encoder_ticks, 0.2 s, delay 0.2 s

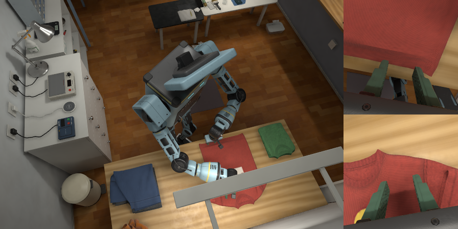R joints 57 15 -49 60 20 -80 67, 618 -230 854, 35 -24 -91, -57 -82 -1, 40. L joints 58 11 -83 100 51 -95 50, 313 -18 850, 1 1 -100, -57 -82 -1, 40. Torso joints 516. Base. Camera 460 -603 2414, -29 33 -90, 76 65 -1
2702,2217,1493,2725,2280,1142,2808,40,2712,2171,1101,3191,2632,963,2623,40,516,0,0,2048

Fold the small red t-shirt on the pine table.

2706,2194,1492,2637,2274,1210,2789,40,2690,2170,1086,3156,2608,1004,2600,40,516,0,0,2048
